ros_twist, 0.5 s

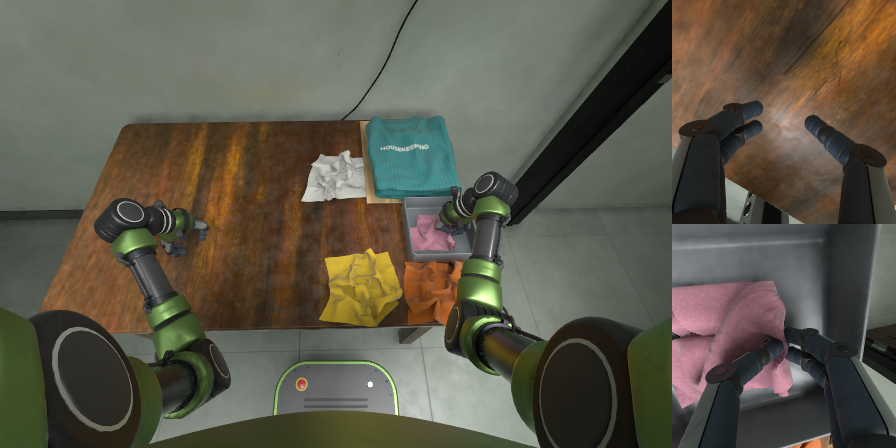R 554 -354 29, 10 -19 -98, 1 -98 19, 0, tips 0 -9 145, 12 7 146, -12 7 146. L 479 403 92, 8 9 -99, 60 -80 -2, 44, tips 0 31 146, 12 -30 147, -12 -30 147. Base. Head 0 60. Camera 100 0 859, 50 0 -87, 0 -100 0

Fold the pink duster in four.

right_twist: {linear: {x: 0.000, y: -0.008, z: 0.003}, angular: {x: -0.11, y: -0.01, z: 0.00}}
right_gripper: {position: 0.023}
right_thumb: {thumb_x: 0.000, thumb_y: -0.017, thumb_z: 0.004}
right_index: {index_x: 0.000, index_y: 0.018, index_z: 0.002}
right_middle: {middle_x: 0.000, middle_y: 0.018, middle_z: 0.002}
left_twist: {linear: {x: 0.000, y: 0.000, z: 0.000}, angular: {x: 0.00, y: 0.00, z: 0.00}}
left_gripper: {position: 0.044}
left_thumb: {thumb_x: 0.000, thumb_y: 0.000, thumb_z: 0.000}
left_index: {index_x: 0.000, index_y: 0.000, index_z: 0.000}
left_middle: {middle_x: 0.000, middle_y: 0.000, middle_z: 0.000}
cmd_vel: {linear: {x: 0.000, y: 0.000}, angular: {z: 0.000}}
head: {pan: 0.00, tilt: 0.00}
